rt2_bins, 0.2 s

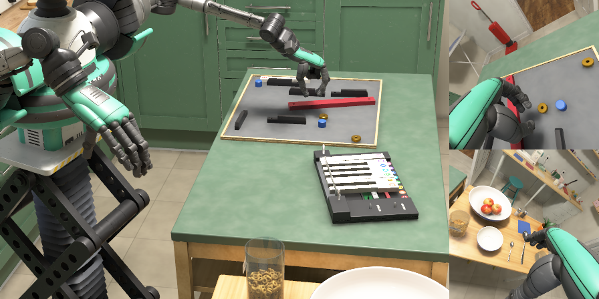R 402 -332 339, 1 0 -100, 100 1 1, 96, tips 15 -12 123, 21 106 124, 4 106 125, -13 107 122, -28 104 102. L 395 598 90, 3 -1 -100, -78 -63 -2, 20, tips 15 -29 124, 24 -64 126, 7 -65 125, -10 -40 66, -21 -39 60. Base. Camera 1086 -1215 915, -42 78 -46, 89 45 -4

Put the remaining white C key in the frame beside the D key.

0 128 128 128 128 128 128 0 128 128 128 128 128 128 128 128 128 128 128 128 128 128 128 107 160 128 129 128 168 200 128 128 128 128 128 128 128 128 128 128 128 128 128 128 128 128 128 128
